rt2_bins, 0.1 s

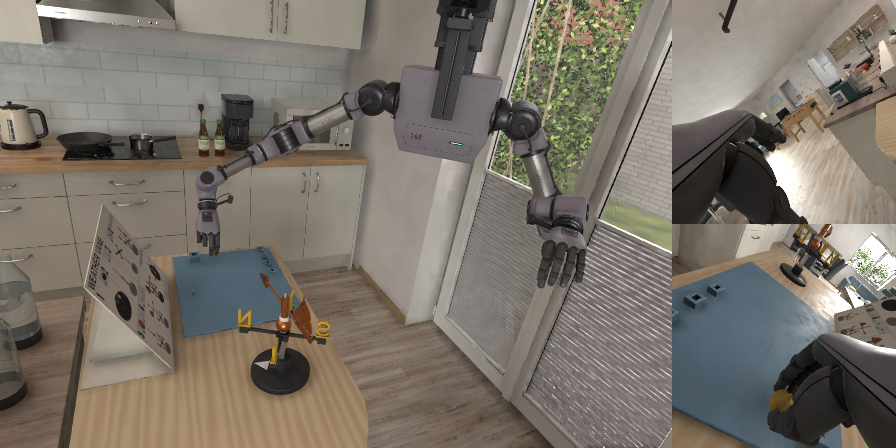R 305 -651 44, 0 -1 -100, 79 61 0, 19, tips 15 30 124, 22 64 125, 5 64 125, -11 40 62, -27 38 56. L 499 313 332, 53 -9 -84, -82 16 -54, 96, tips 15 12 123, 26 -105 124, 5 -106 125, -16 -106 122, -40 -102 103. Base. Camera 1372 87 765, -87 -25 -42, -33 94 11

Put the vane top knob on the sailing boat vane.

0 128 128 135 128 128 128 245 128 128 128 128 128 128 128 128 128 128 128 128 128 128 128 128 128 128 128 128 128 0 128 128 128 128 128 128 128 128 128 128 128 128 128 128 128 128 128 128
